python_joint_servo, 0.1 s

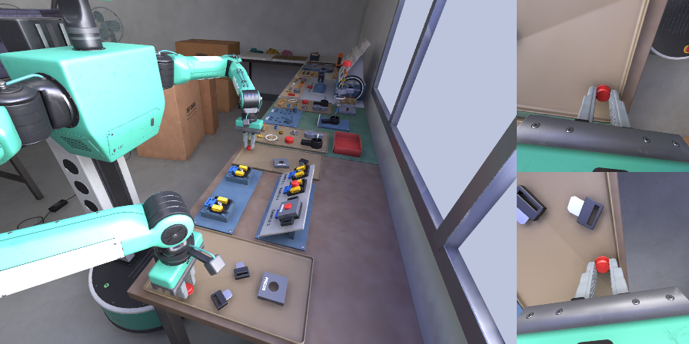R joints 77 66 -88 115 -99 83 49, 504 -342 29, 0 0 -100, 1 -100 0, 20. L joints 78 71 -92 129 78 -82 -30, 423 315 28, 0 -1 -100, -100 -1 0, 20. Torso joints 565. Base. Camera 720 -558 521, -23 79 -57, 96 29 3
right.servo_j([1.344, 1.150, -1.535, 2.002, -1.729, 1.456, 0.854])
right.gripper.move(0.020)
left.servo_j([1.363, 1.237, -1.611, 2.257, 1.368, -1.426, -0.524])
left.gripper.move(0.020)
torso.move(0.565)
base.move(0.000, 0.000, 0.000)

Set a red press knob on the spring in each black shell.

right.servo_j([1.359, 1.154, -1.524, 2.010, -1.713, 1.476, 0.855])
right.gripper.move(0.000)
left.servo_j([1.377, 1.242, -1.597, 2.265, 1.389, -1.444, -0.526])
left.gripper.move(0.000)
